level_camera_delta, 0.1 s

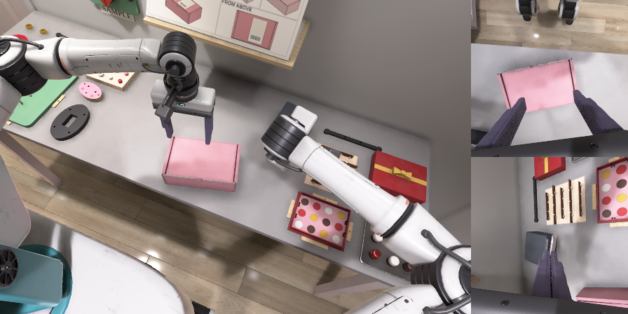R 199 585 388, 35 79 51, -45 62 -65, 0. L -81 605 404, 0 100 0, -99 0 15, 90. Base. Camera 1601, 6 87 49, 100 -7 0

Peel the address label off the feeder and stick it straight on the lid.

R499499499500500500501 L500499499500500500500 B501500500
